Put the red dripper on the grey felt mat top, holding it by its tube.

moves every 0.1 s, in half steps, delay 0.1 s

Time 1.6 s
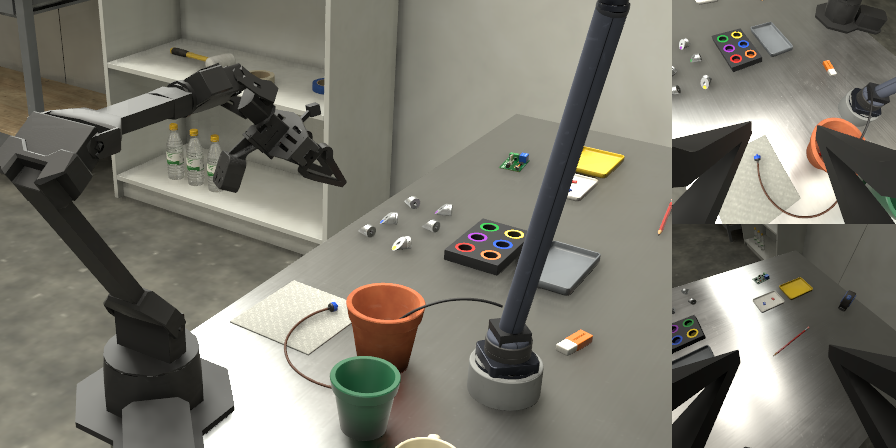C526 R664625626473569567586487549066 L509645570570571511530484406048

L592538386492548497500
L578534393490544497500
L563530406493536499500
L553524418493532499500
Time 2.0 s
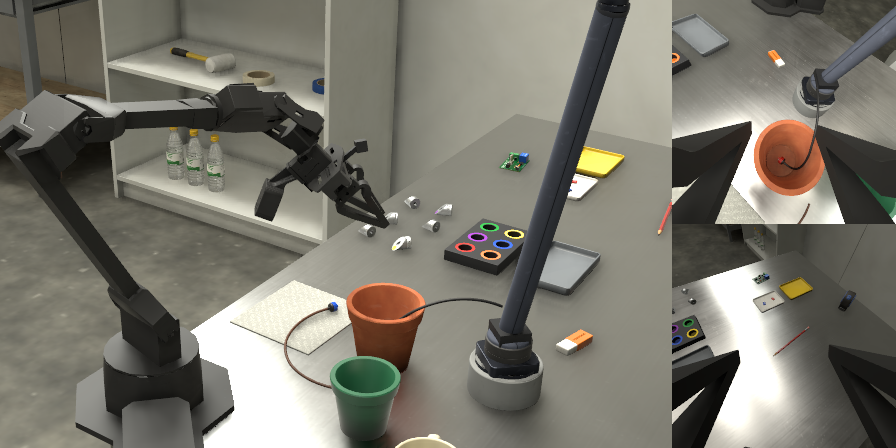C526 R664625626473569567586487549066 L522651553571570489505480402048

L541516441495522498500
L524508464
hold
L507498495499502498500
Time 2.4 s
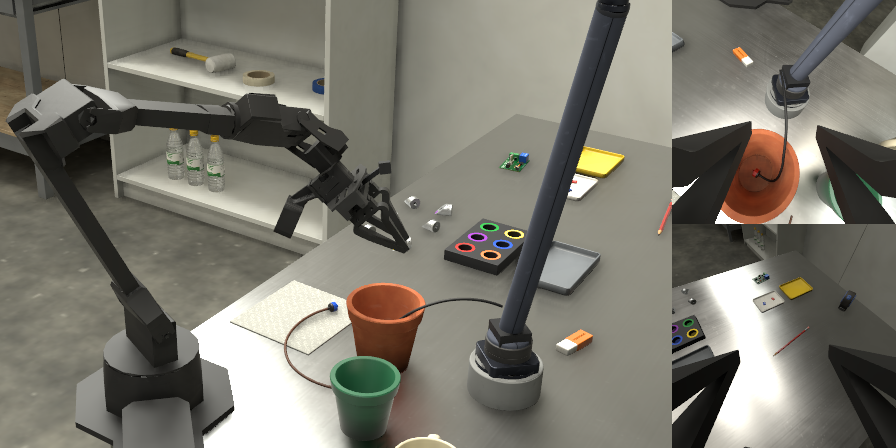C526 R664625626473569567586487549066 L527653545569569481496478403048

hold
hold
L510506494497502499500
L525522488497506499500
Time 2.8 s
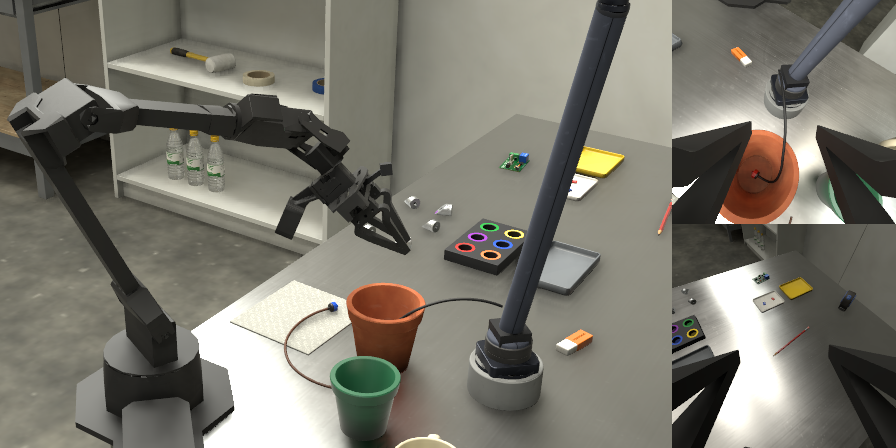C526 R664625626473569567586487549066 L527654545569570480495477403048

L539542480496510500500
L550558474496512500500
L552564473494512500500
L551562475494510500500
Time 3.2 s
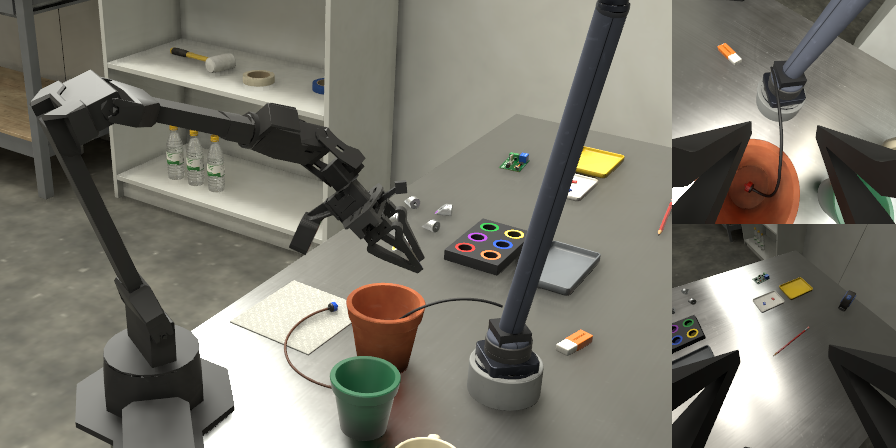C526 R664625626473569567586487549066 L534662542567570475489476404048

L548556479494508500500
L545548482494508500500
L539538484496506500500
L537528490497506499500
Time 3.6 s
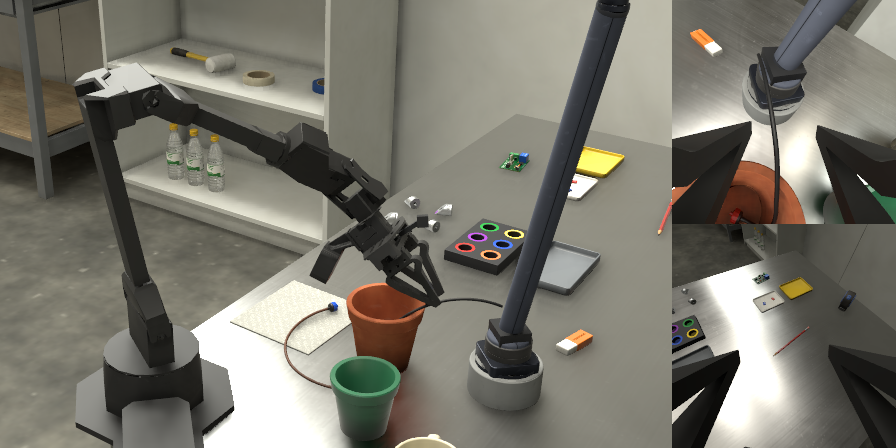C526 R664625626473569567586487549066 L540672539564570469484472405048

L532514494
hold
hold
L514488503500500496500
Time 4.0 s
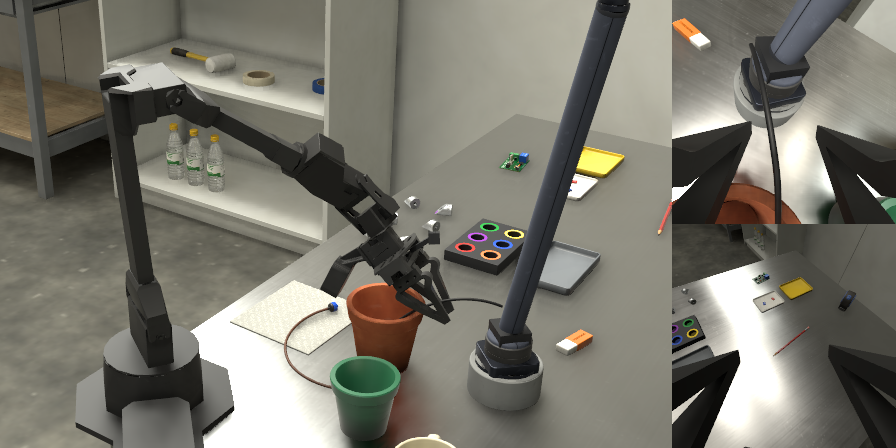C526 R664625626473569567586487549066 L542676538563570467483471406048

hold
L512486502500500496460
L507484508500500496460
L504480516500500496460
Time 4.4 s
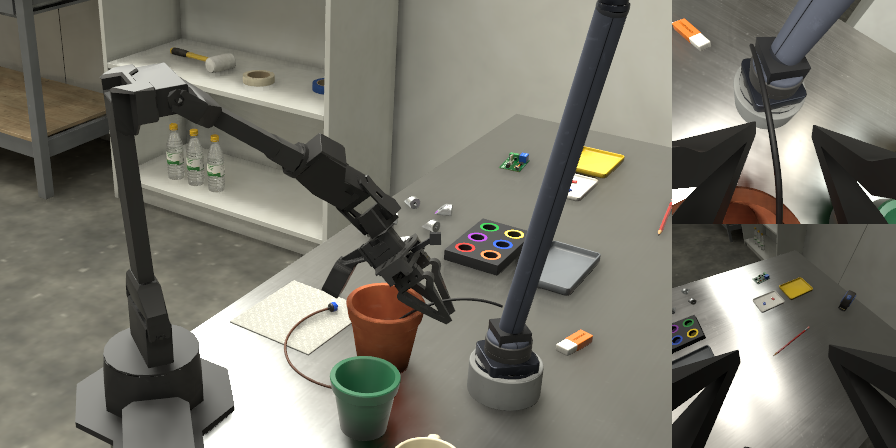C526 R664625626473569567586487549066 L543676538563570467483471406033

L503480518500500496467
hold
hold
hold
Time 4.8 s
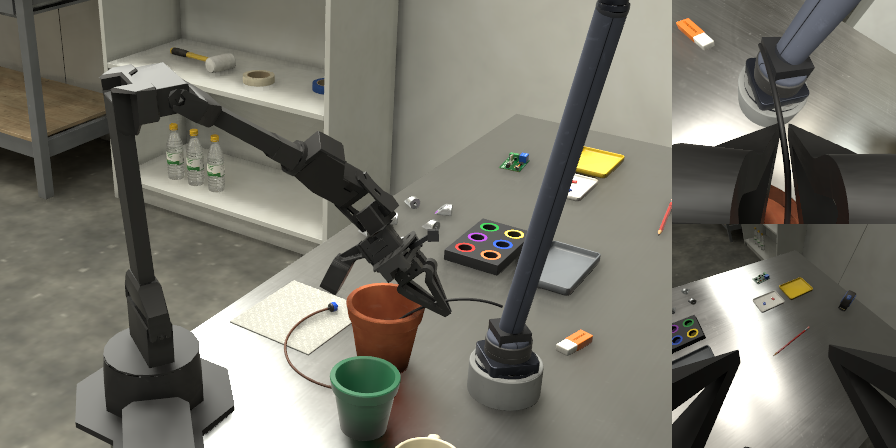C526 R664625626473569567586487549066 L542675539563570466483470406000

L509468505
L507446508
L507414506503500492500
L503382507505502491500
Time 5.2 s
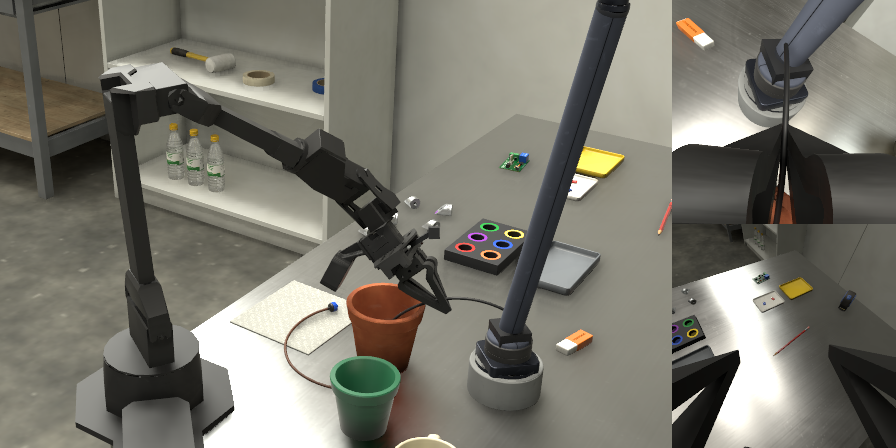C526 R664625626473569567586487549066 L542672540562570466483469406000

L497358508508506488500
L487340512510510487500
L466338522513518484500
L441346535517526478500
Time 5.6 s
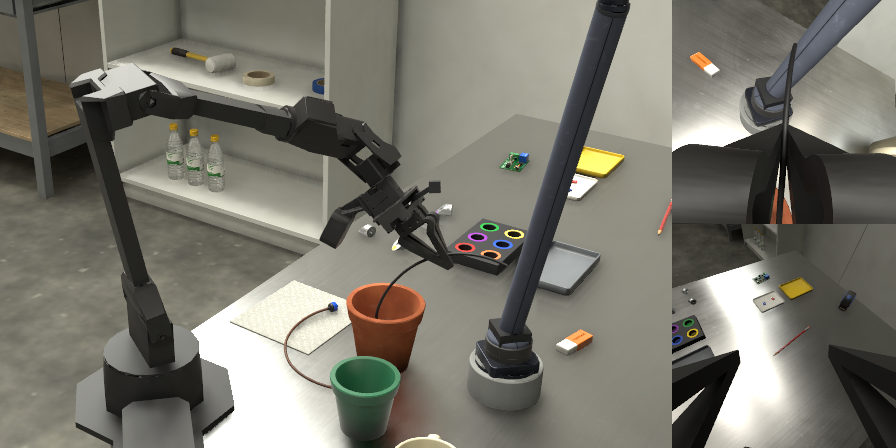C526 R664625626473569567586487549066 L540652540563569465478472406000

L412380548522532474500
L388422560525536471500
L378466566522536470500
L374504568519534473500
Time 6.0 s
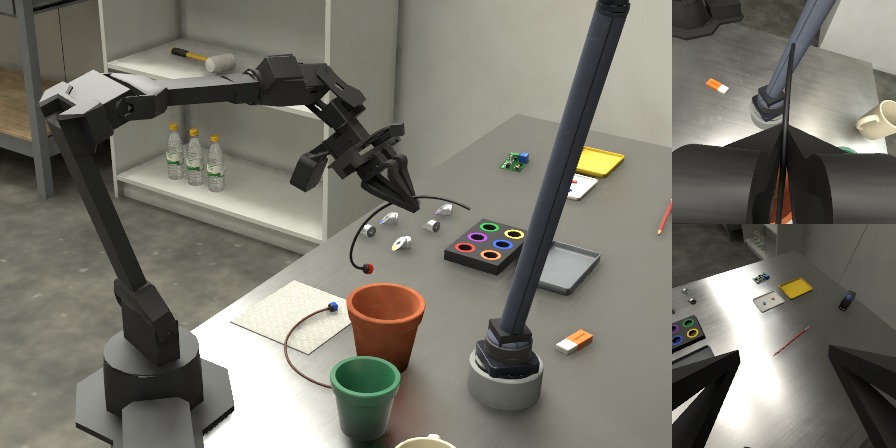C526 R664625626473569567586487549066 L525639549564566461456489411000

L380534565516528476500
L391550561513524478500
L406560555510520481500
L421568549506516487500
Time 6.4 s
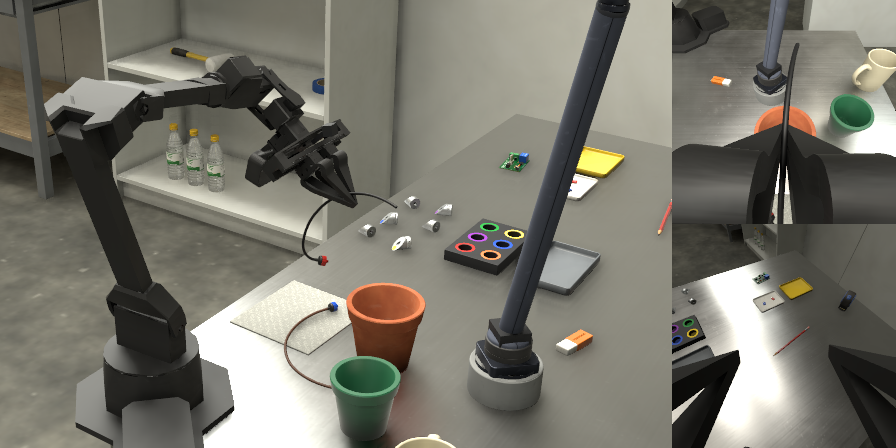C526 R664625626473569567586487549066 L506647560565562457442504419000

L433566542503512490500
L443560536501508493500
L459544527500506496500
hold
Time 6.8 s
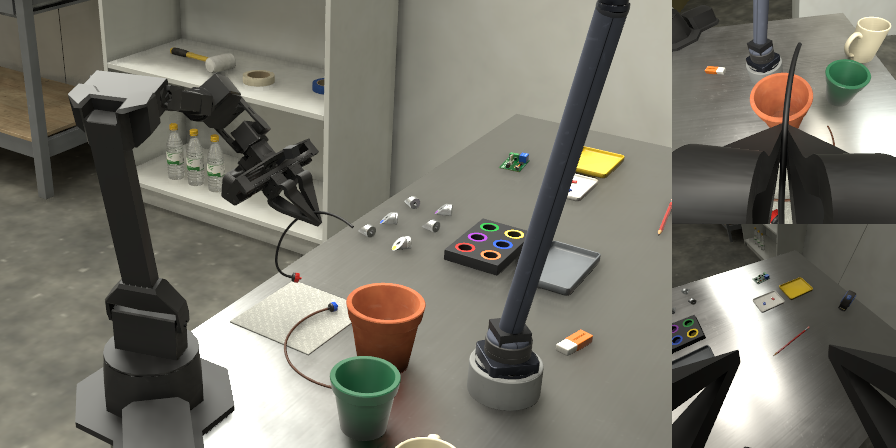C526 R664625626473569567586487549066 L496657567566560454437509423000

L490510506
hold
hold
hold
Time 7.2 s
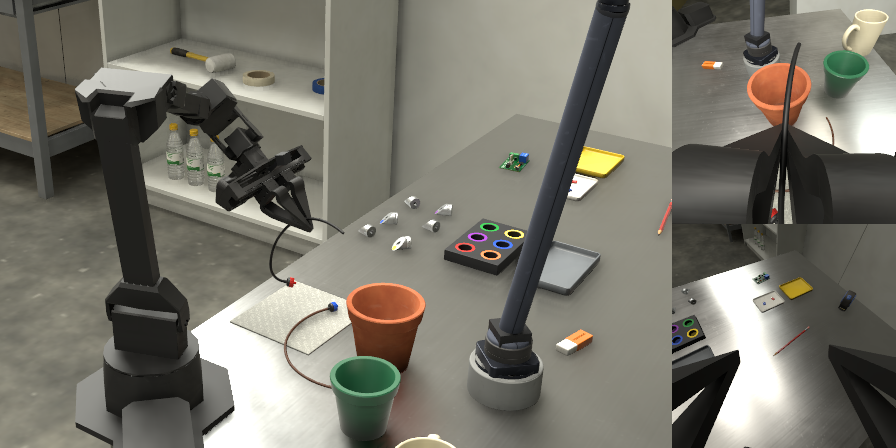C526 R664625626473569567586487549066 L495658567565560453437509423000

L497502499
L498522501503500501500
L498548501504500505500
L494570496507498508500
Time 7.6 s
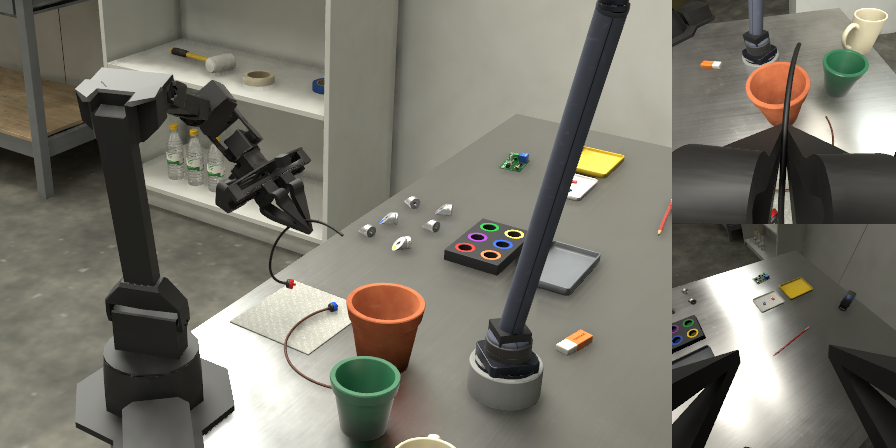C526 R664625626473569567586487549066 L495663567565561454437509423000

L491578484507500508500
L485574467505500507500
L479564452504500505500
L475556439502500506500
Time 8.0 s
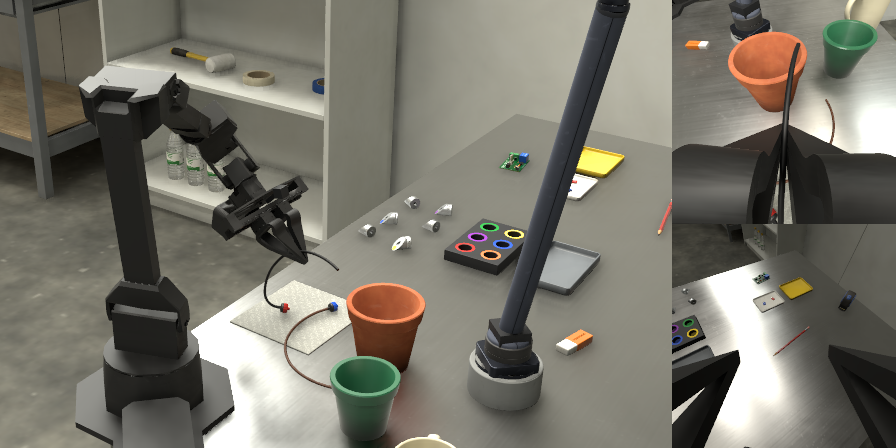C526 R664625626473569567586487549066 L493673563562564455436508423000

L472548431
L473546433506500504500
L477548436506498504500
L485552446509498505500
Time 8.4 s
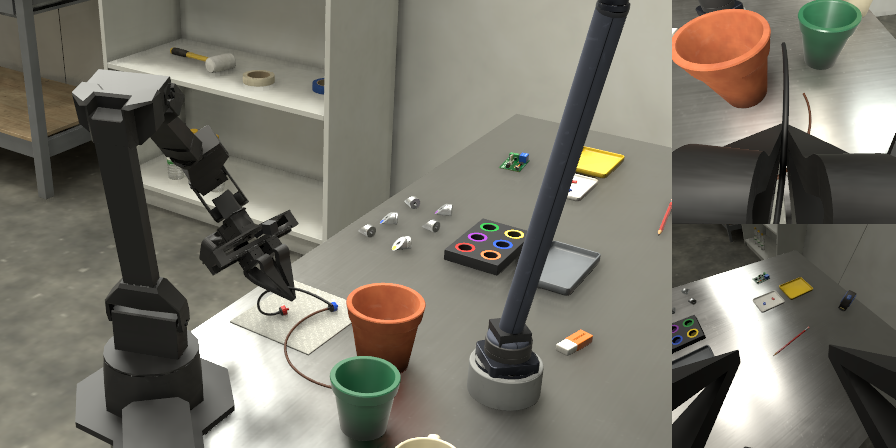C526 R664625626473569567586487549066 L489682552560566456436508424000

L491556456509498505500
L501554465509500505500
L505548474507500506500
L506534483
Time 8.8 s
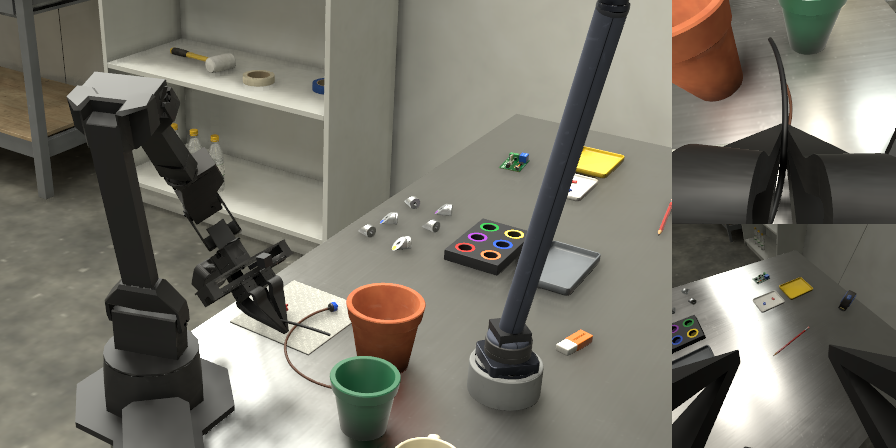C526 R664625626473569567586487549066 L488691546558571459436508424000

hold
hold
L502502499
L502500499500500500500
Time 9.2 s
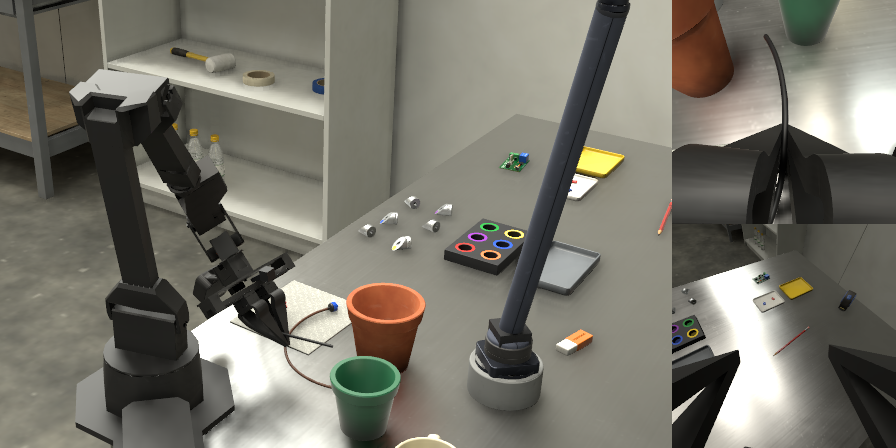C526 R664625626473569567586487549066 L488693545557571460436508424000

L502500499500500500540
L502500499500500500540
L502500499500500500540
hold
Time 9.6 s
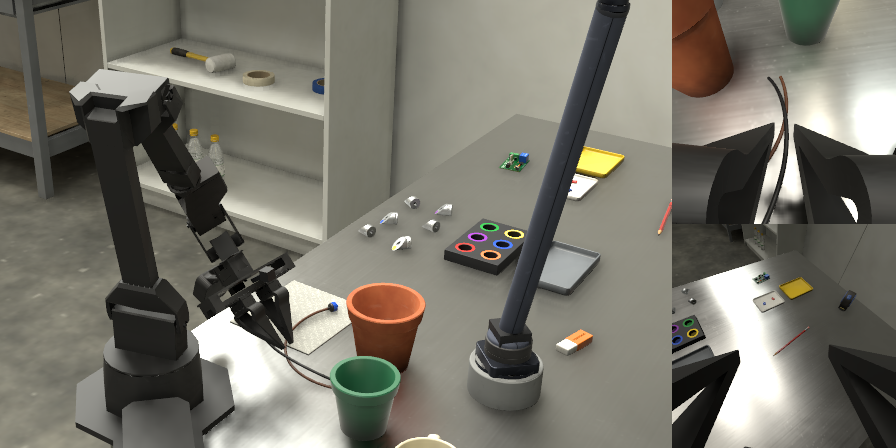C526 R664625626473569567586487549066 L488693545557571460436508424028

hold
hold
hold
hold
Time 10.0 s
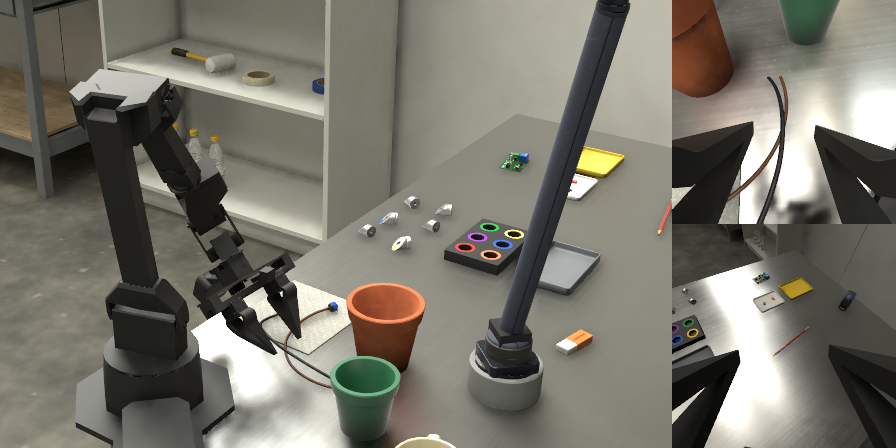C526 R664625626473569567586487549066 L488693545557571460436508424046

L502496499
L497480503
L492458507
L487428522501500497500
L488406539502500495500
L490398556497498493500
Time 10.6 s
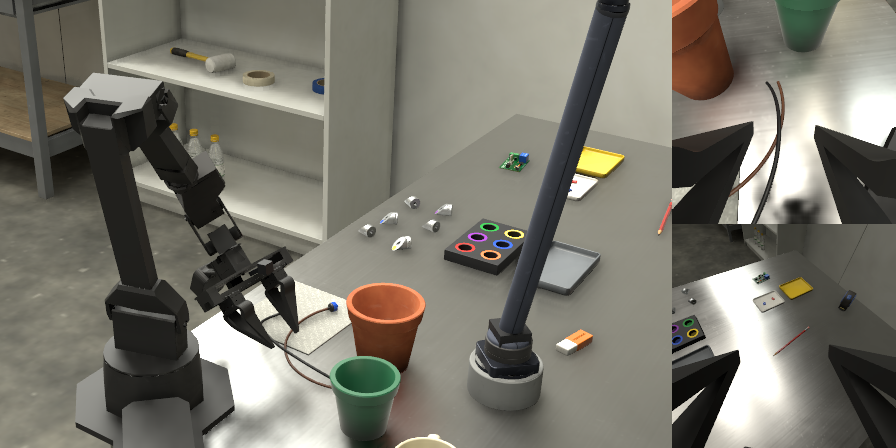C526 R664625626473569567586487549066 L487685547557570458436506423046

L496400564493498488500
L498412570490496485500
L500426565488496486500
L501448551491496488500
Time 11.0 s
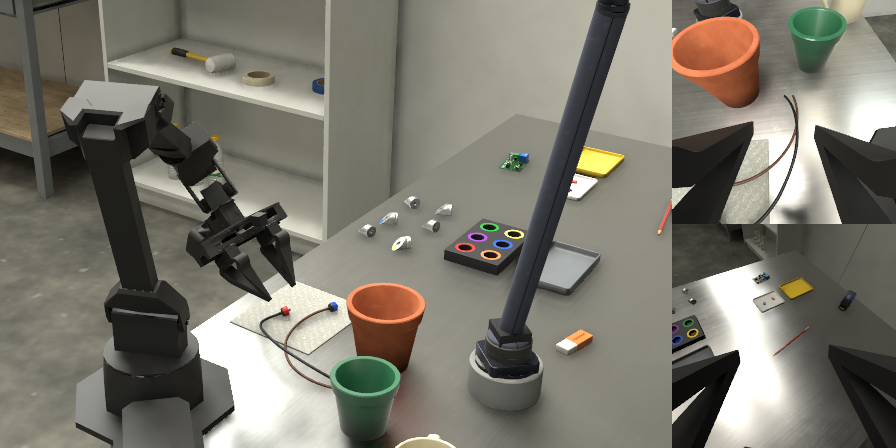C526 R664625626473569567586487549066 L486673555561565456437506422046

hold
hold
hold
hold
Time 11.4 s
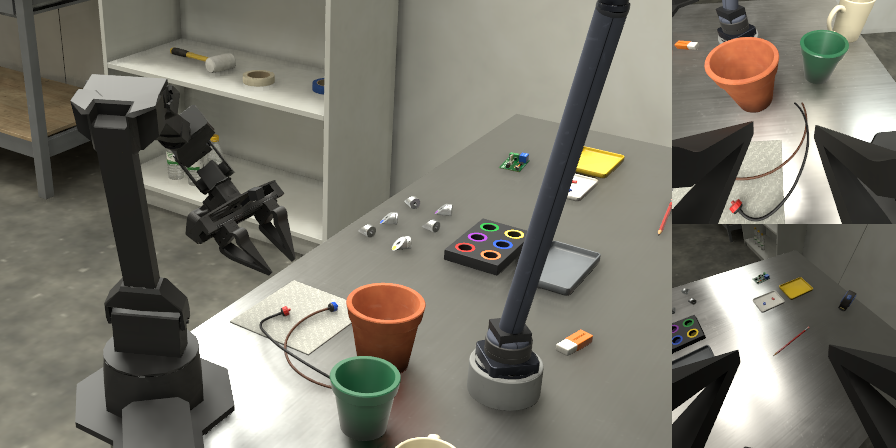C526 R664625626473569567586487549066 L486668559564562454438505421046

hold
hold
hold
hold
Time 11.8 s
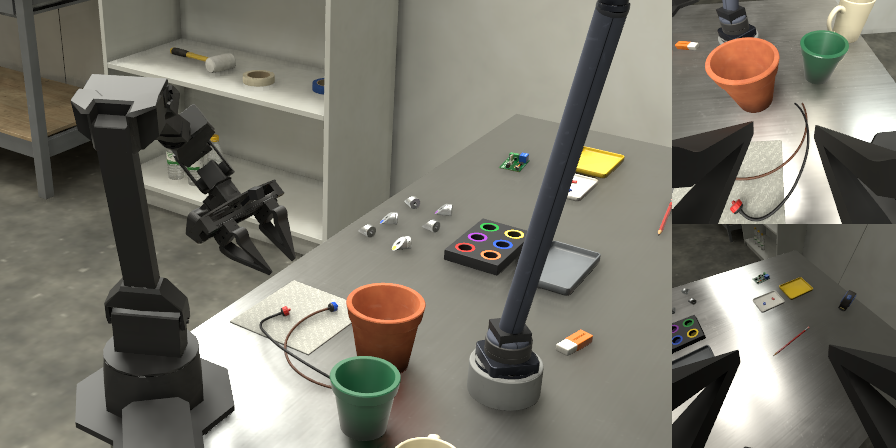C526 R664625626473569567586487549066 L486668559564562454438505421046

hold
hold
hold
hold
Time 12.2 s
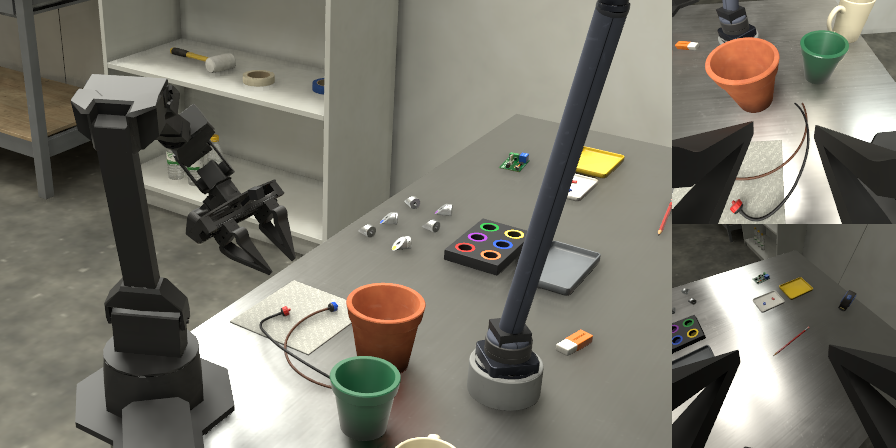C526 R664625626473569567586487549066 L486668559564562454438505421046

done
